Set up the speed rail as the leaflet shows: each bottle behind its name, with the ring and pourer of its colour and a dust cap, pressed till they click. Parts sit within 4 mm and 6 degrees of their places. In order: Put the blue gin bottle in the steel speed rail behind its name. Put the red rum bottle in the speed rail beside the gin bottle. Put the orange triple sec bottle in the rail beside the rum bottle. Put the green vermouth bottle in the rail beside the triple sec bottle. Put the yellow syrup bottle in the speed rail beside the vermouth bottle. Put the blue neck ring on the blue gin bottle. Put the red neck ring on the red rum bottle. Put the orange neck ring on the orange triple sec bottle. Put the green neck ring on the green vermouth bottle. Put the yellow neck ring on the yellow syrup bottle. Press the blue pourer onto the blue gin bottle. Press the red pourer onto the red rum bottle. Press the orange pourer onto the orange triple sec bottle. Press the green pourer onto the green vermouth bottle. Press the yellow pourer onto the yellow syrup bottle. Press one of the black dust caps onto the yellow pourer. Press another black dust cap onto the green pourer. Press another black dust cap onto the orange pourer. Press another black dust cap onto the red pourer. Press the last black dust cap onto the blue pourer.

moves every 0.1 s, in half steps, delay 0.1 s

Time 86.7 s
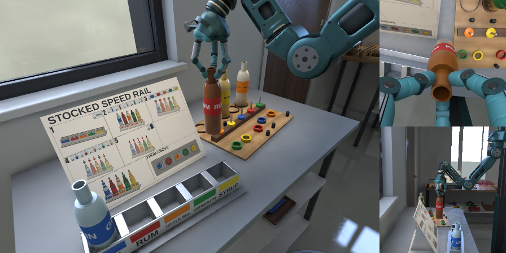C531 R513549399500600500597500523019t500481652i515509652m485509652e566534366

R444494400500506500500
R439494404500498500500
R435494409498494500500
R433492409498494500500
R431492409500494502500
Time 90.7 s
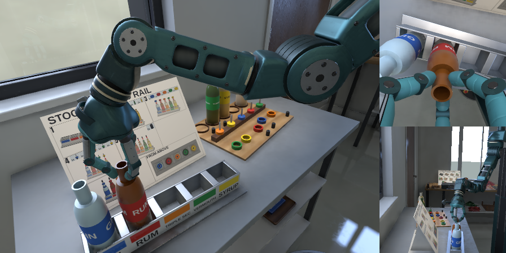C531 R463572330500600500595500531019t500481652i515509652m485509651e545528334

R502500502i485489491m515490491
R500500500i485489491m515490491
R500502500i485489491m515490491
R500506500t500510495i488492493m512493493
Rt500503498i496497498m504497498
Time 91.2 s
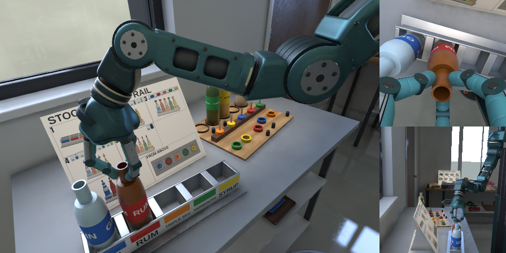C531 R463573330500600500595500531019t500481652i515509652m485509651e545528334

R504502500t500499500i501500500m499500500
Rt500499500i501501500
R500498500t500498500i501501500m499501500
R498482500t500498500i502501500m498501500
R500462502t500495500i506503500m495503500
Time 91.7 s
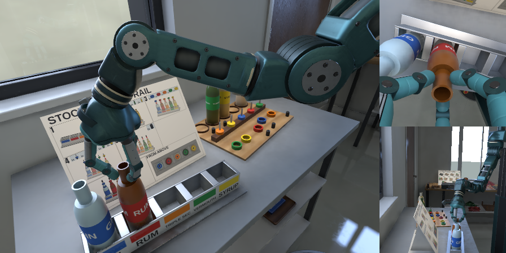C531 R464572330500600500595500531026t500478652i518510652m482510652e545528334

R505434508t500492500i510506499m491505500
R511420519t500493500i508505500m492505500
R527434546502504502500i504503500m495503500
R544464575504508502500
R555488594504510502500
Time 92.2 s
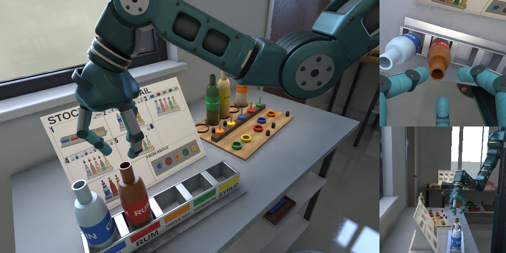C531 R467558337498600501596502529044t500470652i526515652m474515652e546528338

R560494602504510504500
R562496604506508504500
R560496602506508504500
R558496600506510502500
R560498602506510502500
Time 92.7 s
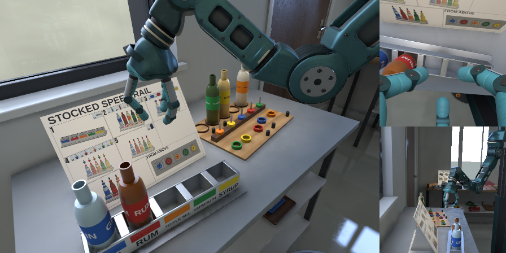C531 R482556363494600506598504521044t500470652i526515652m473515652e557535348

R560496602506510504500
R560498602506508504500
R558496602506508504500
R560496602506510502500
R560496602506512504500
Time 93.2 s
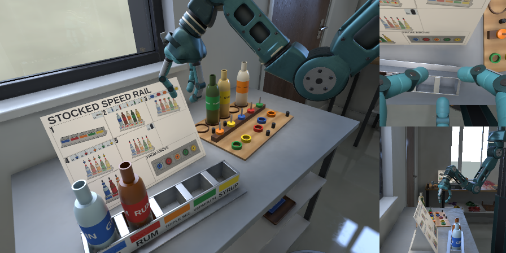C531 R498555389492599512599507513044t500470652i526515652m473515652e566538357

R558498600506514504500
R558498602506516504500
R558498602504518504500
R560498602504518504500
R558498602506516504500
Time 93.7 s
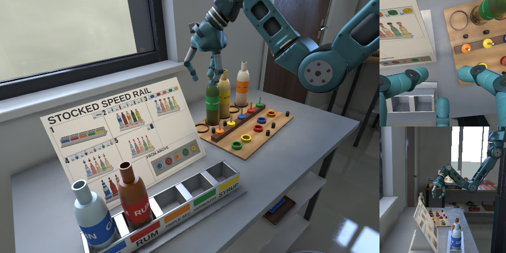C531 R513554416490598517599510500044t500470652i526515652m473515652e573537367

R558500602506516504500
R558500600506518504500
R560500600506518506500
R560502602506518506500
R558504602506522504500
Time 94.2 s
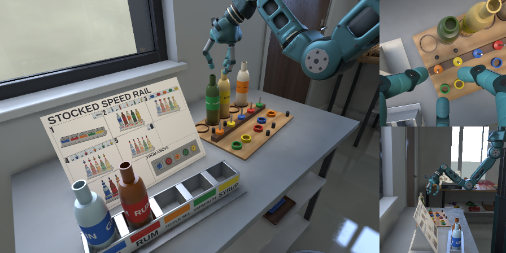C531 R528554442489597523598514486044t500470652i526515652m473515652e580534378

R558504602506526504500
R558504600508526503500
R558506600508526503500
R558506600506526504500
R558506600506526504500
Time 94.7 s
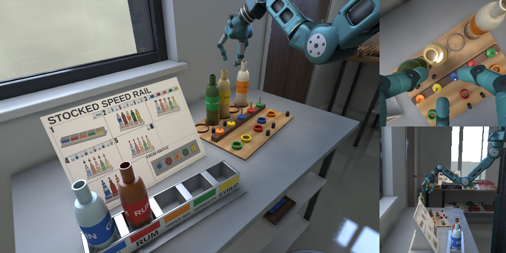C531 R543556469492595530592519465044t500470652i526515652m473515652e585527389

R558506600506526504500
R556508600508526505500
R551512590508524505500
R542518575506520504500
R525526546504512502500
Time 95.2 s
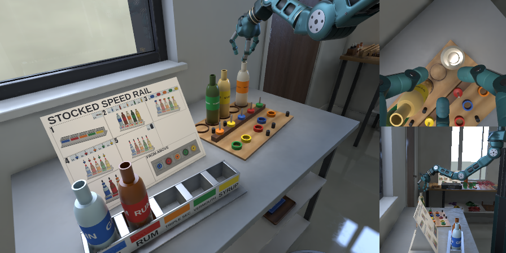C531 R558558494496593536581524447044t500470652i526515652m473515652e589514401

R509530519
R498524502
hold
hold
hold
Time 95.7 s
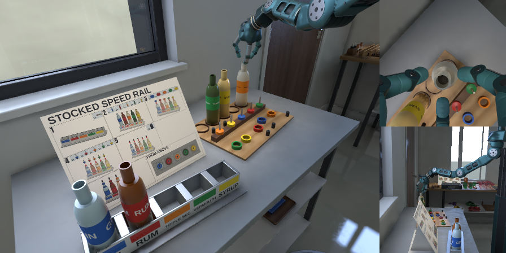C531 R560563498497593537579525444044t500470652i526515652m473515652e589512402

R500500500
hold
R500504500t500505500i496498500m503498500
R498512500
R498524500500500498500m503498500
R498536498t500502500i497498500m503498500
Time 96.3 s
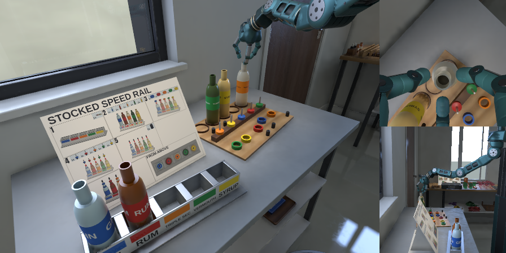C531 R560565498497593537579525444037t500474652i523514652m476514652e589512403

R500538500t500499500i500500501m501500500
R500530500t500504499i496497499m504498499
R500518500t500501500i499499500m501499500
Rt500503499i495497498m503498499
Rt500507497i490494495m509495496
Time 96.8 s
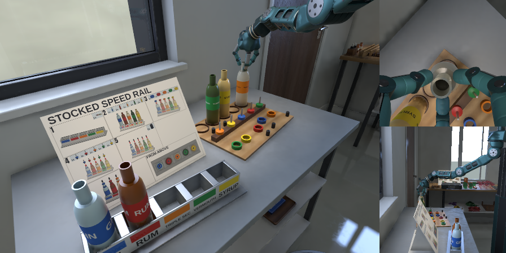C531 R560573498497593537579524444031t500477652i520512652m479512652e589510404

Rt500500501i499500500m500500501
Rt500502499i497498499m503498499
Rt500508497i491495496m508495497
Rt500510496i488493494m511493494
hold
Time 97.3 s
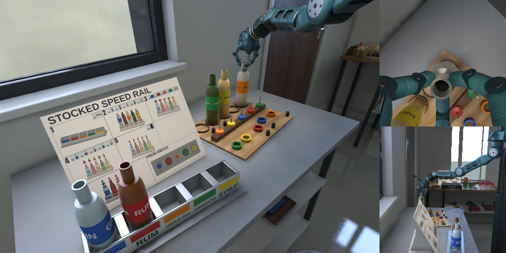C531 R560573498497593537579524444022t500480651i516509650m484509650e589510404

Rt500507498i491495496m508496497
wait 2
Rt500507497
R500500500
R500496500
R500486500502500502500
R500468500
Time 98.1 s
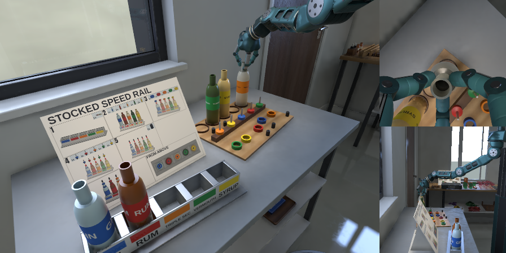C531 R560572498497593537579525444022t500480651i516509651m483510651e589511403

R500444500i490494495m509495495
R500422494t500509496i489493494m511494494
R498406478t500510495i487493493m513493493
R497408458500496500500t500511495i486492493m513493493
R493422432500486498500
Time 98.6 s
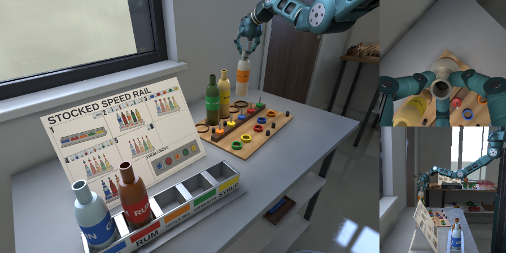C531 R560554494496593538580526445020t500481651i515509651m484509650e589517399

R491448410498478498500
R490466394498476498500
R488482387498474500500
R485488385498474500500
R480494389498476498500
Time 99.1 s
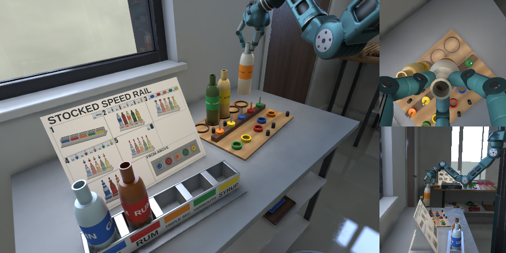C531 R557546468489593536589525463020t500481651i515509651m484509650e591531386

R470502392498480498500
R458508393496482500500
R452512397496484500500
R444510400498484498500
R440506400498486498500
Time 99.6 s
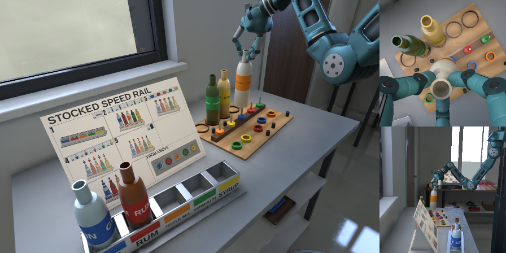C531 R546548442485593532594523476020t500481651i515509651m484509650e589540371

R441498402498486500500
R441496404498486500500
R441496404498486500500
R441496402498486500500
R441496402498486500500
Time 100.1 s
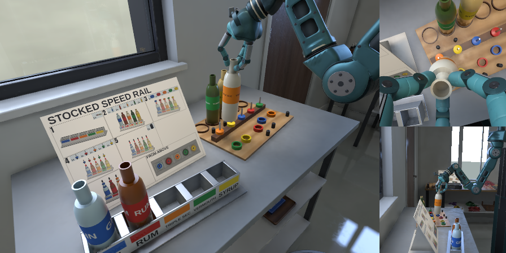C531 R530548417482594529597522488020t500481651i515509651m484509650e585544359

R439494404498486500500
R439496404498486500500
R441494404498486500500
R441496404498486500500
R441494404498486500500i486491492m512493494
